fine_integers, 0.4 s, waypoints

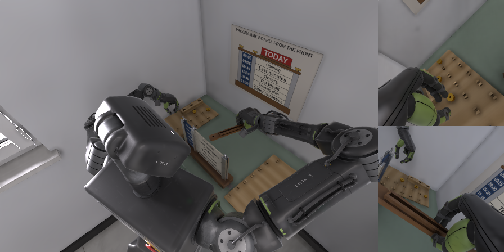R 521 -51 248, 19 24 -95, 57 76 30, 18, tips 15 30 124, 24 63 125, 7 63 125, -10 43 56, -22 42 51. L 542 379 144, 0 0 -100, -86 50 0, 16, tips 15 -31 124, 23 -62 126, 6 -62 126, -10 -40 66, -21 -39 59. Base. Camera -80 -245 939, 52 44 -73, 53 -84 -12
52085,-5105,24779,9556,28525,4422,1779,1492,3034,12381,2355,6307,12518,665,6320,12528,-1004,4336,5578,-2180,4183,5051,54187,37936,14444,-15658,27217,-7,1623,1485,-3103,12418,2349,-6225,12564,608,-6226,12560,-962,-3993,6609,-2148,-3918,5945,0,0,0

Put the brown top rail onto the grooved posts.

49098,-2263,28779,2081,30744,4773,331,1681,4939,11751,2225,5421,12253,603,5351,12150,-1015,4362,5559,-2141,4184,5049,54258,38011,14379,-15726,27150,-30,1690,1573,-3062,12438,2346,-6220,12565,606,-6290,12569,-966,-3991,6616,-2104,-3930,5872,-90,-24,-1
